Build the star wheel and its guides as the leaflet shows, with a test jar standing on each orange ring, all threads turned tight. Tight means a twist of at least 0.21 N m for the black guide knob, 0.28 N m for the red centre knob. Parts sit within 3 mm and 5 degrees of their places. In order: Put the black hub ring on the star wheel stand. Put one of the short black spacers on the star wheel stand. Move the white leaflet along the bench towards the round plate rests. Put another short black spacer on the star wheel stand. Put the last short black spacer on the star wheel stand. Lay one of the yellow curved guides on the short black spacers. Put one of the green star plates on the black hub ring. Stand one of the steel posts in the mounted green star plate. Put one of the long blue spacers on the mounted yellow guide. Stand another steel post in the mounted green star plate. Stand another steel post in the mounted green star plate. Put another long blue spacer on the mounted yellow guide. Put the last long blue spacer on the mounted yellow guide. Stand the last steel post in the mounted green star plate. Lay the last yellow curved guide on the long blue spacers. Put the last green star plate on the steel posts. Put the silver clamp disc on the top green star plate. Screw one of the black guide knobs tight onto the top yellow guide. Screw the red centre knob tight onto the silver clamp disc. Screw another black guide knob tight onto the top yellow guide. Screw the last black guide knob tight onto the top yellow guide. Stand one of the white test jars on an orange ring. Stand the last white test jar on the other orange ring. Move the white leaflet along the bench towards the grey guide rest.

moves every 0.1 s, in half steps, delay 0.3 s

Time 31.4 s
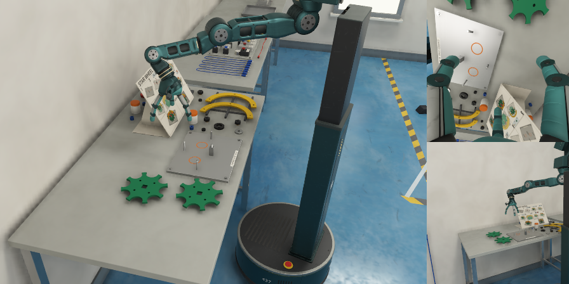C534 R468704608500600500411500545148t500416653i573542653m427542653e513627631

hold
R499508509500506500500t500506500i495497500m505497500
R496522524501514498500t500512500i490494500m510494500
R493538543502524497500t500511500i490494500m510494500
R493550558502530494500t500509500i491495500m509495500
R493554565502534494500t500506500i491495500m509495500e512580547
R496554567502536497500t500505500i491495500m509495500e512578547
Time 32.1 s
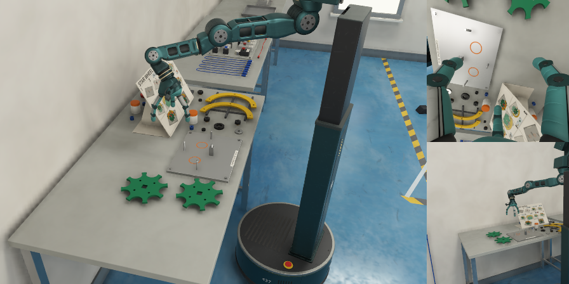C534 R467707611501600501414501551134t500425653i565538653m435538653e513628633

R500552565502538497500t500505500i491495500m509495500e517570547
R504550565502538497500t500507500i491495500m509495500e524568547
R510548564502538497500t500508500i491495500m509495500e528574545
R511544563501538498500t500508500i492495500m508495500
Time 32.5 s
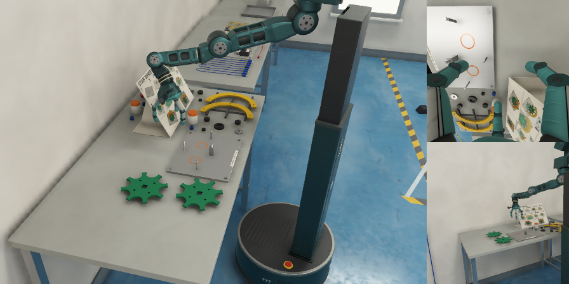C534 R466718625505600501430502571112t500433653i554531653m446531653e514643642

R518542560501538498500t500508500i496498500m504498500
R522536558503538499500t500508500i497498500m503498500
R527532561503538499500t500499499i496497499m504497499
R529528568502538501500t500512499i480488496m520488496
